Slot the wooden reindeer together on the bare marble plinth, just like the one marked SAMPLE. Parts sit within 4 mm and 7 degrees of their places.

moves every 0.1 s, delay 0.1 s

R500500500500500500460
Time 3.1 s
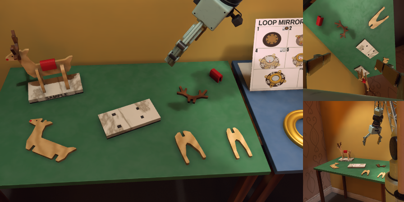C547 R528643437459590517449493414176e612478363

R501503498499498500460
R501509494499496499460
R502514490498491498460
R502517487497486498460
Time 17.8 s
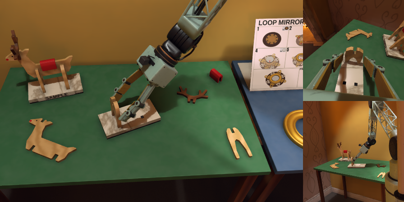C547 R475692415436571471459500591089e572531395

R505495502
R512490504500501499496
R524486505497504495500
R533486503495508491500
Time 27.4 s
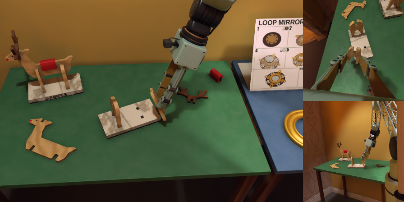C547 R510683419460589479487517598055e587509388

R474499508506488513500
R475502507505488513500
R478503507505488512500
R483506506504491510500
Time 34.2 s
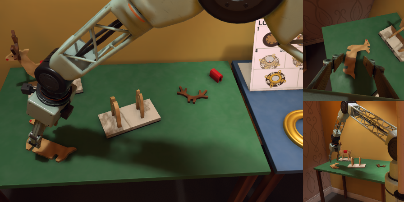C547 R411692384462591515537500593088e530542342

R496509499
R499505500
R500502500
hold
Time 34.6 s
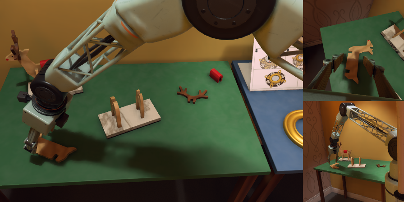C547 R409695383461590516538500593088e529544341

hold
R499506500500501499500
R497512501
R495519501
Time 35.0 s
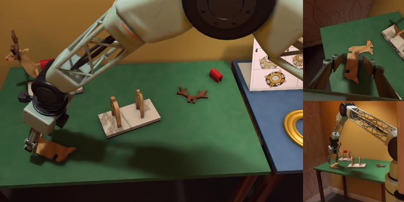C547 R409697383461591516538500592088e528546341

R495520502
R496518502
R498515501
R498509501
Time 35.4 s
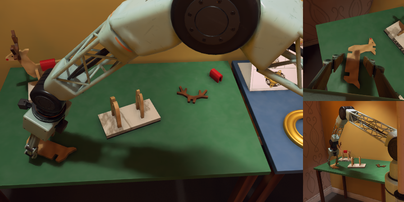C547 R407705384462591516538500592088e526553342

R499506500
hold
R500500500
hold
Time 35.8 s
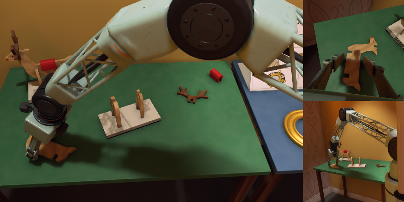C547 R407707384461591516538500592088e525554342

hold
R500500500500500500460
R500500500500500500460
R500500500500500500460
R500500500500500500460
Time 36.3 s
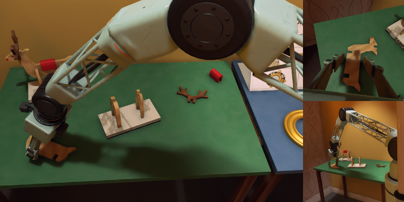C547 R407707384461591516538500592072e525554342

R500500500500500500460
R500500500500500500490
R500500500500500500490
R500497500500500500490
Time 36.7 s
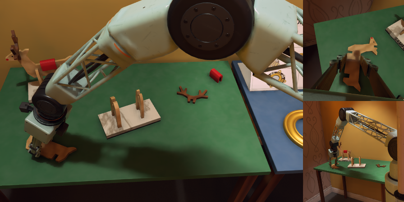C547 R407707384461591516538500592059e525554342

R500493500
R500488500
R500486500
R500486500
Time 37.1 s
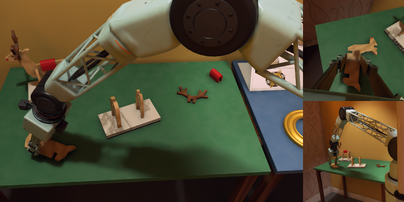C547 R407703384461591516538500592059e526551342

R500487500
R500492500
hold
hold
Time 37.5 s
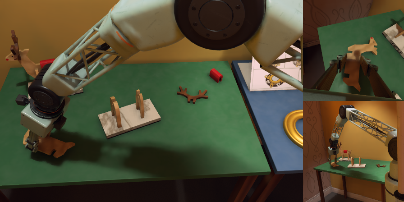C547 R407699384461591516538500592059e527549342

hold
R505494500500499500500
R511489499501497501500
R525483499503494502500
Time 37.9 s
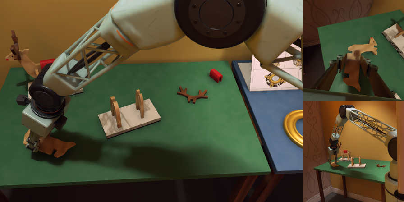C547 R409698384460590516537499593059e529546342

R537482499504492503500
R547481500505490503500
R550483501507489503500
R548485502508490503500
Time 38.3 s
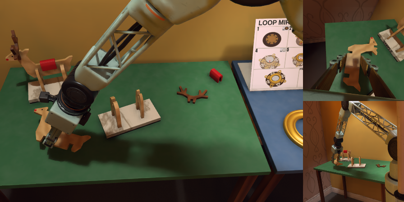C547 R427690384451585518523493597059e540527343

R546486503509490503500
R546486505511490503500
R547486506513491504500
R545487507515491504500
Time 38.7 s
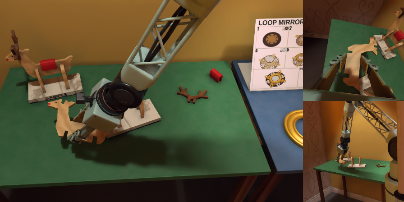C547 R447683385441577524510478597059e550515344

R542487509517492504500
R539489510517493503500
R535489510518494503500
R532490511518495503500
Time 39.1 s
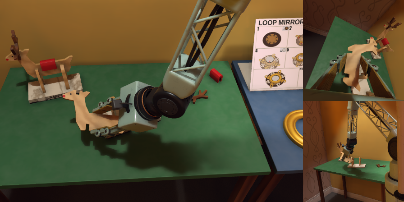C547 R464678389432566533500455589059e555510346

R529491511519495503500
R526491513519496502500
R523491513520497502500
R521493514520497502500
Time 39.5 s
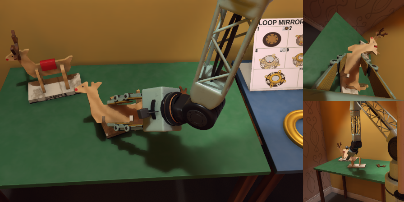C547 R476673393427553544496433574059e554512348

R518493514521498503500
R515494515521499503500
R513495515521499502500
R510496516521500502500
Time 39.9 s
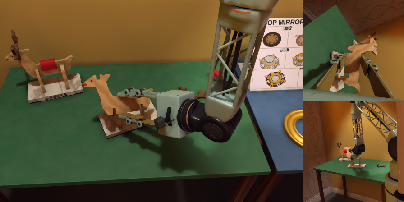C547 R483670399424538553494415552059e549520353

R508496517521500503500
R505497517521501503500
R503499518521501503500
R500500518521502504500
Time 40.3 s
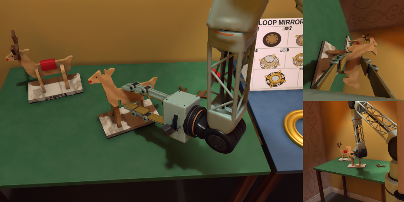C547 R486668405423520561495404526059e543533358

R497503518520502504500
R496506515517502504500
R496509512512502503500
R496509507508501502500
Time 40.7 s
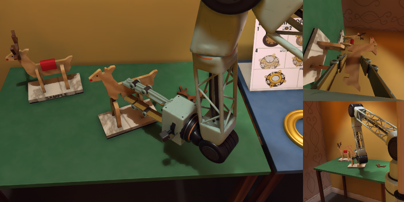C547 R485670412424503565499400503059e536550364

R498507503
hold
hold
hold
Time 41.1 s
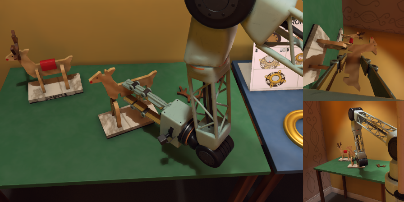C547 R485671412424500565500400500059e534554365

R499503500500501501500
R499505500
R499506500
R500505500
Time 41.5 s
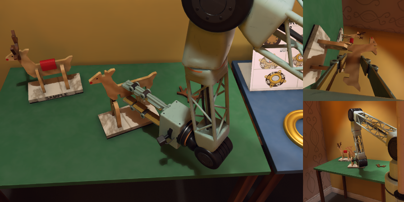C547 R485673412425499566501400500059e533557364

R500506499
R500507500
R500511500
R500514500
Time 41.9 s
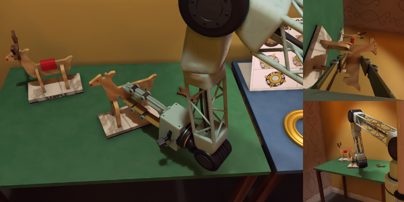C547 R485676412425499566501400500059e532560365

R500511500
R500507500
hold
hold
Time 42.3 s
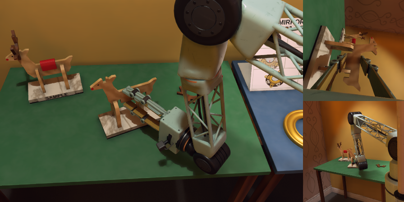C547 R485679412425498566501400499059e531564365

hold
R500502501499500500517
hold
hold
hold
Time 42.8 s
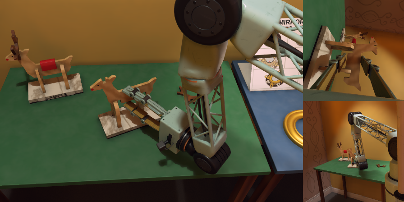C547 R485680412425499566501400500076e531564366

hold
hold
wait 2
R505500495
R510499491499500500500
